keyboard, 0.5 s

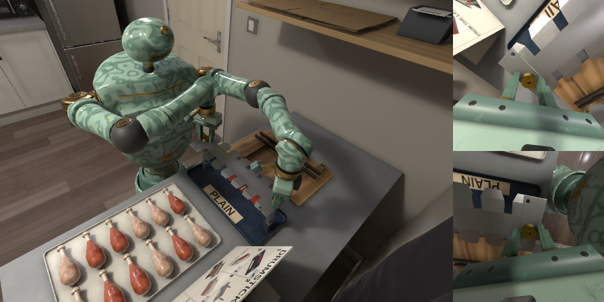R -46 571 682, 0 100 0, -90 1 44, 36. L 188 572 409, 0 100 0, 28 0 96, 36. Base. Camera 754, 4 68 73, 100 -6 0

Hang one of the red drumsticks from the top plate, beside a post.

R> a20 r31 s18 q4 L> a2 r29 w14 q13 j1
